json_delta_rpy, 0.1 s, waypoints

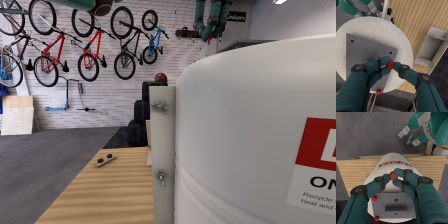R 361 -67 1202, 0 1 -100, -73 68 1, 4, tips 0 -11 145, 12 12 146, -12 8 146. L 472 179 1194, 0 -7 -100, 53 85 -6, 4, tips 0 10 144, 12 -11 146, -12 -10 146. Base. Head 40 12. Camera 178 60 1063, 75 63 -21, 64 -77 0

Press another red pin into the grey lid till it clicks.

{"right": {"position": {"x": -0.4, "y": 0.6, "z": 0.8}, "grip": 0.00, "thumb": {"thumb_x": 0.0, "thumb_y": 20.8, "thumb_z": -10.9}, "index": {"index_x": 0.0, "index_y": -21.2, "index_z": -10.2}, "middle": {"middle_x": 0.0, "middle_y": -10.4, "middle_z": -4.4}}, "left": {"position": {"x": -6.2, "y": -0.9, "z": -22.6}, "rotation": {"roll": 0.1, "pitch": -0.6, "yaw": 0.0}, "grip": 0.00, "thumb": {"thumb_x": 0.0, "thumb_y": -28.3, "thumb_z": -17.5}, "index": {"index_x": 0.0, "index_y": 23.7, "index_z": -12.3}, "middle": {"middle_x": 0.0, "middle_y": 23.1, "middle_z": -12.2}}, "base": {"forward": 0.1, "left": 0.3, "turn_left": 0.0}, "head": {"pan": -0.1, "tilt": 0.2}}
